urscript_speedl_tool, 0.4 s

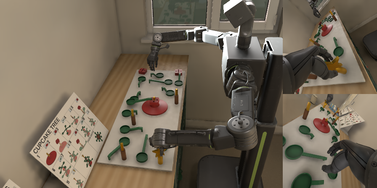R 24 874 1560, 0 100 -1, -45 0 -89, 38, tips 13 14 104, 20 65 105, 5 64 105, -8 34 55, -18 33 50. L 16 895 822, -3 100 1, 17 1 -99, 34, tips 13 -15 105, 20 -62 106, 6 -62 105, -8 -34 51, -18 -33 47. Base. Camera 991, -4 57 82, 100 8 0

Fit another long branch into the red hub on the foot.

speedl(in_tool([-0.018, 0.060, 0.080, 0.01, 0.01, -0.59]), a=5) # right
rq_move(147) # right
set_thumb([0.000, -0.001, 0.001]) # right
set_index([0.001, -0.001, 0.000]) # right
set_middle([0.000, -0.001, 0.001]) # right
set_ring([-0.002, 0.000, 0.001]) # right
set_little([0.000, 0.000, 0.003]) # right
speedl(in_tool([-0.015, -0.050, -0.130, -0.01, 0.00, -0.43]), a=5) # left
rq_move(139) # left
set_thumb([0.000, -0.004, 0.000]) # left
set_index([0.000, 0.000, 0.000]) # left
set_middle([-0.002, 0.000, 0.000]) # left
set_ring([0.000, 0.000, 0.003]) # left
set_little([0.000, 0.000, 0.000]) # left
set_base([0.000, 0.000, 0.000])
